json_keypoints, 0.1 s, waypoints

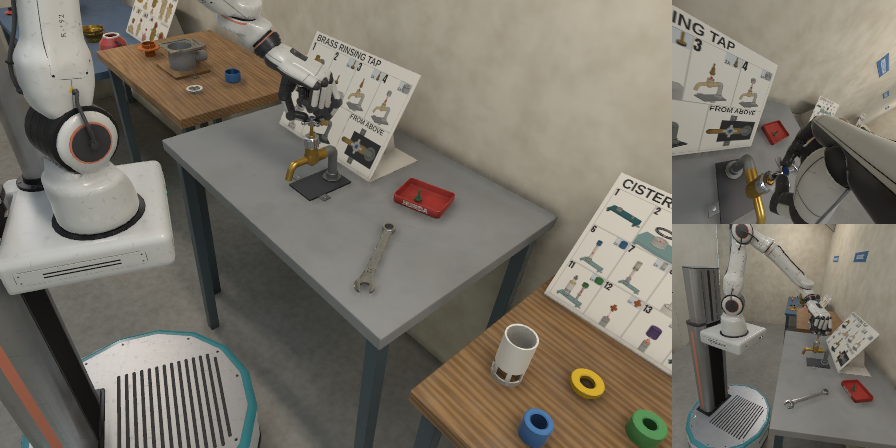R 542 141 1029, 5 -11 -99, 89 -44 9, 5, tips 25 48 154, 25 85 156, 9 64 89, -14 60 79, -31 59 72. Base. Camera 223 -875 1570, 28 73 -62, 94 -33 4
{"arm": {"points": [536.1, 155.1, 1148.3, 530.2, 147.0, 1028.0, 552.9, 135.9, 1030.3], "thumb": [24.7, 47.7, 154.3], "index": [25.5, 84.7, 155.9], "middle": [9.0, 63.9, 88.8], "ring": [-14.2, 60.5, 79.5], "little": [-31.1, 59.3, 72.5]}, "base": [0.0, 0.0, 0.000]}

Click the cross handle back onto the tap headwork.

{"arm": {"points": [536.4, 155.1, 1145.7, 532.8, 145.8, 1025.7, 550.7, 137.0, 1027.5], "thumb": [27.1, 67.1, 144.4], "index": [28.3, 67.7, 146.9], "middle": [9.0, 64.0, 88.8], "ring": [-14.3, 60.6, 79.0], "little": [-30.5, 59.2, 72.5]}, "base": [0.0, -0.2, -0.001]}
